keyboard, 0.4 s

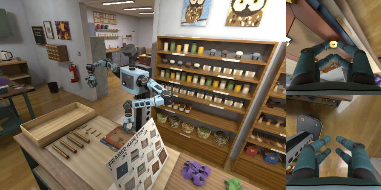R -546 574 1414, 0 100 0, -91 0 41, 12, tips 18 -14 131, 19 14 131, -19 14 131, -19 -14 131. L -82 725 853, 6 98 -20, 97 0 25, 15, tips 19 16 130, 19 -16 131, -19 -6 128, -19 7 128. Base. Camera 787, 2 42 91, 100 -4 0

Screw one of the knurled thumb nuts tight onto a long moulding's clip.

R> x1 L> w1 z4 thumb 0 1 1 index 0 -2 0 middle 0 -8 2 ring 0 7 2
